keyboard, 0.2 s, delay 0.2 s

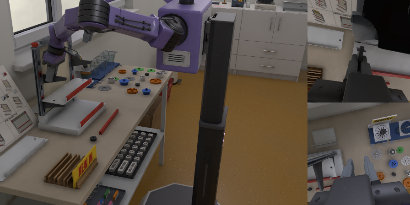R -336 448 1772, -28 96 9, 27 -1 96, 27. L -417 513 1351, -28 95 10, 27 -2 96, 11. Base. Camera 1521, 1 41 91, 100 -3 0

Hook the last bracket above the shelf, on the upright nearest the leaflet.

L> a2 w1 x11
